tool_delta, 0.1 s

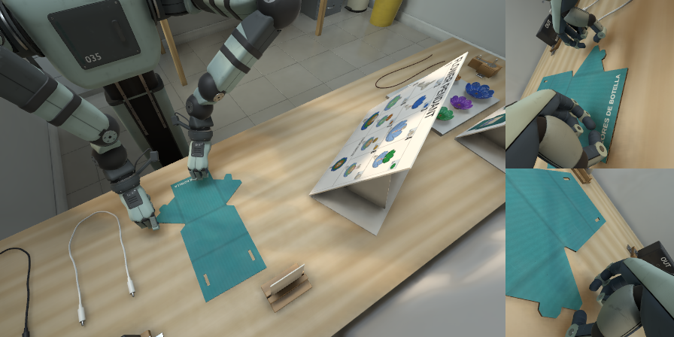R -289 595 258, 1 100 0, 47 -1 -88, 18, tips 13 18 91, 14 61 91, 5 37 62, -9 34 56. L -183 595 398, 0 100 1, 12 -1 99, 0, tips 15 -31 90, 16 -48 92, 5 -37 62, -9 -34 55. Base. Camera 608, -4 82 57, 100 5 0

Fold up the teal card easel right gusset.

R501501514500500500501t501500499i500500500m500500500r500500499 L499500514500500500501t500500500i499500500m500500501r500500500 B500500500
